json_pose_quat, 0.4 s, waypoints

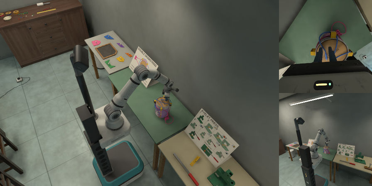R 609 -7 214, 0 0 -100, -63 -78 0, 19. Base. Camera -224 -936 1718, 33 57 -76, 86 -52 -2
{"arm": {"position": [0.609, -0.007, 0.214], "rotation": [0.000, 0.943, -0.334, 0.002], "gripper": 0.019}, "base": [0.000, 0.000, 0.000]}

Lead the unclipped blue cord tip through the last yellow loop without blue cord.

{"arm": {"position": [0.604, 0.002, 0.202], "rotation": [-0.001, 0.947, -0.320, 0.005], "gripper": 0.016}}
